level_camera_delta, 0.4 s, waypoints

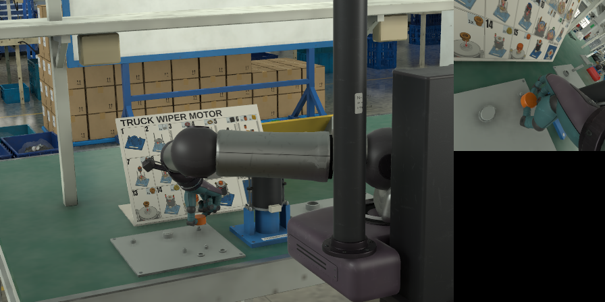R -87 634 1806, 1 100 2, 46 -2 89, 17, tips 17 24 106, 17 69 107, 7 44 63, -9 41 57, -21 40 52. Base. Camera 662, -1 24 97, 100 3 0

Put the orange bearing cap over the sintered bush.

R500495500500500500485t500507497i501492497m500501499r499503498l500502499 B500500500
